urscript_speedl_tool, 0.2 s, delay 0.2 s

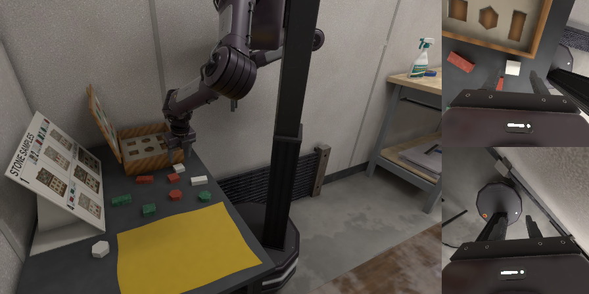R 64 476 1221, 0 100 0, 29 0 96, 44. L -169 525 829, -13 97 19, 83 0 56, 64. Base. Camera 1393, -1 50 86, 100 1 0

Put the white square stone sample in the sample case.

speedl(in_tool([0.000, 0.000, 0.000, 0.00, 0.00, 0.00]), a=5) # right
rq_move(152) # right
speedl(in_tool([-0.003, 0.003, 0.007, 0.00, 0.00, 0.00]), a=5) # left
rq_move(107) # left
set_base([0.000, 0.000, 0.00])
